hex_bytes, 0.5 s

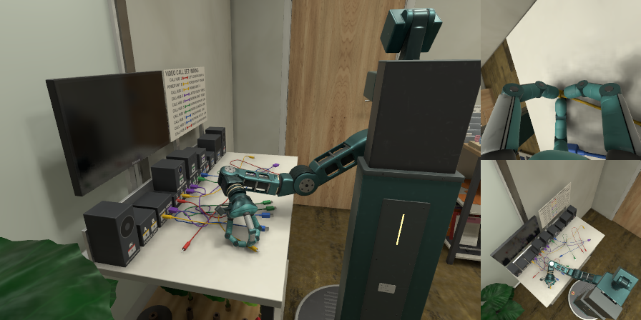R 19 528 668, 20 82 -54, -28 58 77, 11, tips 0 -13 137, 13 7 136, -13 7 136. Base. Camera 535, 0 35 94, 100 1 0

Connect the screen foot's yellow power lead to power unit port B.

800800800800800800FFF80082A7DA7C87DA7D88377E27D9800800800
